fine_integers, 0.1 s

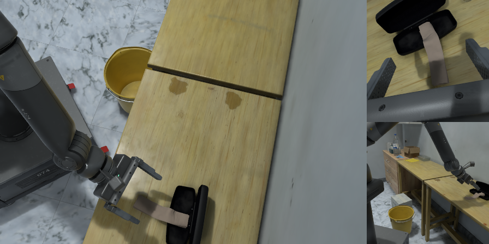R 303 -675 792, 43 -62 -65, -83 -56 0, 110. Camera 271 -885 1700, 22 34 -91, 86 -50 2
30334,-67495,79240,22560,-11921,10349,11000

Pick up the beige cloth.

30297,-67467,79252,22554,-11945,10335,11000
